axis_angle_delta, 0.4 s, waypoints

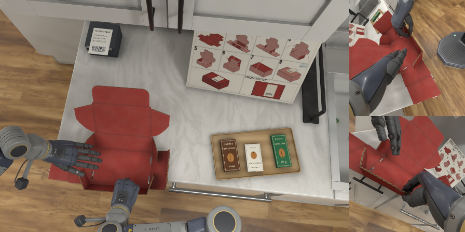R 423 -27 962, 12 0 -99, 99 -1 12, 0, tips 14 36 124, 24 49 125, 6 49 125, -10 43 56, -22 42 51. L 485 171 1017, -2 24 -97, -7 97 24, 29, tips 55 -104 74, 27 -144 97, 4 -153 102, -18 -145 97, -39 -121 88. Base. Camera 381 -195 1990, 30 3 -95, 11 -99 1

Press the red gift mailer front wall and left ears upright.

right position: 0.0 -0.1 -0.1; rotation: -0.16 0.93 -0.34 0.2; thumb: 0.3 2.5 -1.0; index: -0.2 -0.7 -0.3; middle: -0.2 -1.4 -0.9; ring: 0.0 -0.1 0.0; little: 0.1 0.0 0.0
left position: 0.2 -2.5 -5.4; rotation: 0.99 0.10 -0.01 4.1; gripper: 3.0; thumb: 0.0 0.0 0.0; index: 0.0 -0.1 -0.1; middle: 0.1 0.0 0.1; ring: 0.0 0.0 0.1; little: 0.0 -0.2 -0.3
base: 0.0 0.0 0.0
